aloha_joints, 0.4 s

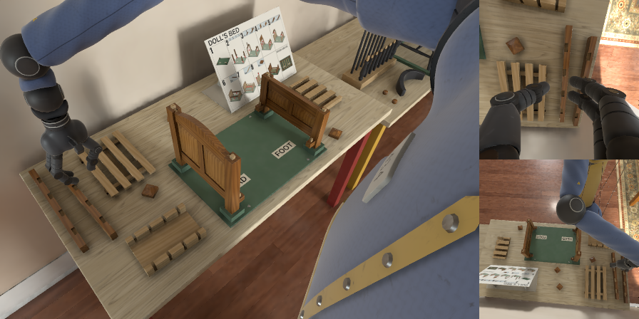R joints 82 29 -108 80 -65 -2 71, 845 -178 942, 1 4 -100, 35 94 4, 34, tips 0 -29 177, 15 28 178, -15 28 178. Torso joints 946. Base. Camera 206 165 1694, 26 -59 -77, -91 -42 2
[1.433, 0.514, -1.884, 1.400, -1.136, -0.041, 1.244, 0.22, 0.000, -0.029, 0.177, 0.015, 0.028, 0.178, -0.015, 0.028, 0.178, 0.946, 0.000, 0.000, 0.000]

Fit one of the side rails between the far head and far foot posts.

[1.364, 0.396, -1.929, 1.147, -1.052, 0.009, 1.132, 0.22, 0.000, -0.029, 0.177, 0.015, 0.027, 0.178, -0.015, 0.028, 0.178, 0.946, 0.000, 0.000, 0.000]
